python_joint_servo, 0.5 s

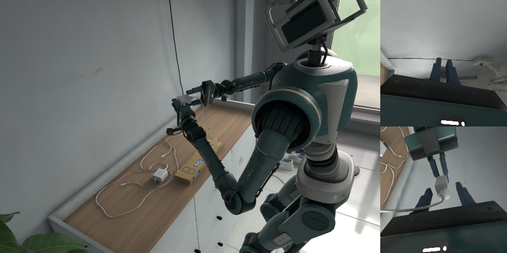R joints 60 48 -75 109 -110 0 -108, 526 -23 309, 52 85 -1, -24 15 96, 58. L joints 16 11 -27 106 18 -6 -89, 562 37 307, 81 -49 31, -26 17 95, 13. Torso joints 401. Base. Camera -104 895 809, 49 -71 -50, -84 -53 -8
right.servo_j([1.050, 0.837, -1.303, 1.905, -1.921, -0.005, -1.877])
right.gripper.move(0.058)
left.servo_j([0.273, 0.200, -0.464, 1.846, 0.312, -0.101, -1.548])
left.gripper.move(0.013)
torso.move(0.401)
base.move(0.000, 0.000, 0.000)

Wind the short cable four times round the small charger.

right.servo_j([1.049, 0.837, -1.300, 1.905, -1.940, -0.001, -1.897])
right.gripper.move(0.078)
left.servo_j([0.273, 0.198, -0.464, 1.847, 0.312, -0.101, -1.548])
left.gripper.move(0.000)
